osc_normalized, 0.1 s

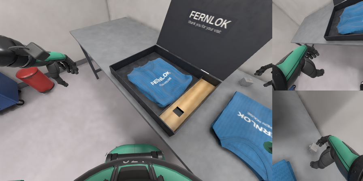R 449 -709 102, 0 1 -100, 95 -32 0, 69, tips 15 5 124, 23 89 126, 6 89 125, -10 40 66, -21 39 60. L 418 252 187, -1 0 -100, -99 17 1, 55, tips 15 -12 124, 21 -82 125, 4 -82 126, -13 -82 122, -27 -84 109. Base. Camera 144 -4 460, 58 -3 -81, -5 -100 1

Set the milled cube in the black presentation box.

[0.045, -0.032, -0.027, 0.000, 0.000, 0.000, -0.43, 0.000, 0.000, 0.000, 0.000, 0.000, 0.000, 0.000, 0.000, 0.000, 0.000, 0.000, 0.000, 0.000, 0.000, 0.000, 0.000, 0.000, 0.000, 0.000, 0.000, 0.000, -0.15, 0.000, 0.000, 0.000, 0.000, 0.000, 0.000, 0.000, 0.000, 0.000, 0.000, 0.000, 0.000, 0.000, 0.000, 0.000, 0.000, 0.000, 0.000]
